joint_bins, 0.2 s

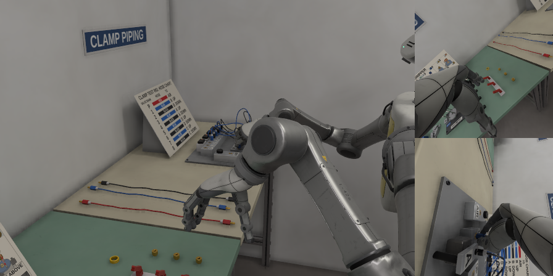R joints 28 45 -7 105 -136 63 134, 697 -294 920, 63 -35 -69, 54 84 6, 0, tips 17 39 134, 17 62 135, 7 49 68, -11 47 60. L joints -12 70 48 135 81 -96 27, 402 529 1052, 0 0 -100, -100 0 0, 104, tips 9 10 133, 25 -112 135, 7 -113 135, -11 -113 131. Torso joints 650. Base. Camera 120 1146 1469, 43 -85 -32, -89 -45 -1

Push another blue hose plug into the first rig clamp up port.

127 127 127 126 127 126 126 0 128 128 128 128 128 128 128 128 128 128 128 128 128 128 127 128 128 128 128 255 128 128 128 128 128 128 128 128 128 128 128 128 128 128 128 128
